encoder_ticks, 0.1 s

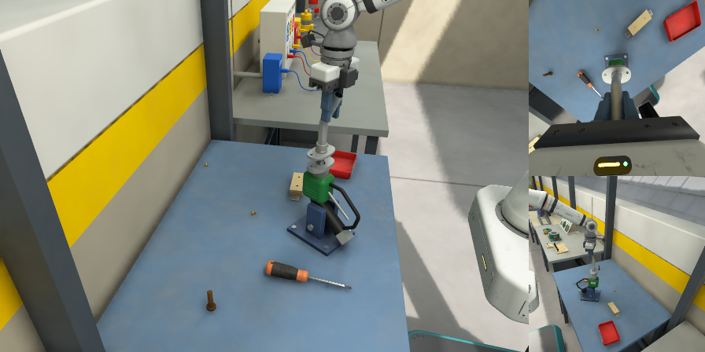R joints 6 13 107 0 60 26, 526 -47 351, 1 -1 -100, -52 -85 0, 20. Torso joints 511. Base. Camera 448 816 744, 22 -81 -55, -97 -26 0
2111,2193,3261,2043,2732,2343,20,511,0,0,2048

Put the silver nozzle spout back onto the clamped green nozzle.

2111,2199,3271,2043,2716,2344,0,511,0,0,2048
